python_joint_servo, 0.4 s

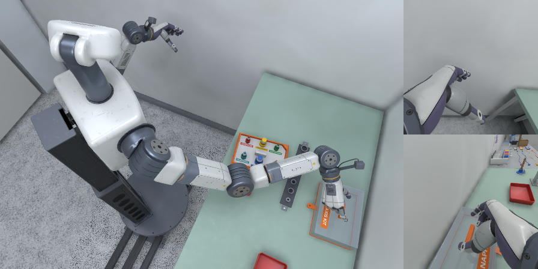R joints 44 27 6 52 -38 -90 134, 583 -675 127, 38 -55 -75, -82 -57 0, 50, tips 15 3 124, 15 91 126, 6 44 74, -10 40 66, -21 39 60. L joints -1 21 19 139 27 -83 66, 483 306 233, 53 -52 -67, -70 -71 0, 96, tips 15 12 123, 21 -106 124, 4 -106 125, -13 -107 122, -28 -104 102. Torso joints 778. Base. Camera 32 -570 1171, 25 39 -89, 82 -57 -2
right.servo_j([0.765, 0.469, 0.110, 0.912, -0.667, -1.579, 2.331])
right.gripper.move(0.050)
right.move_thumb(0.015, 0.003, 0.124)
right.move_index(0.015, 0.091, 0.126)
right.move_middle(0.006, 0.044, 0.074)
right.move_ring(-0.010, 0.040, 0.066)
right.move_little(-0.021, 0.039, 0.060)
left.servo_j([-0.014, 0.374, 0.337, 2.430, 0.474, -1.454, 1.159])
left.gripper.move(0.096)
left.move_thumb(0.015, 0.012, 0.123)
left.move_index(0.021, -0.106, 0.124)
left.move_middle(0.004, -0.106, 0.125)
left.move_ring(-0.013, -0.107, 0.122)
left.move_little(-0.028, -0.104, 0.102)
torso.move(0.778)
base.move(0.000, 0.000, 0.000)

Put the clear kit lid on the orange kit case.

right.servo_j([0.769, 0.466, 0.108, 0.885, -0.671, -1.563, 2.350])
left.move_middle(0.004, -0.107, 0.125)
left.move_little(-0.028, -0.104, 0.103)
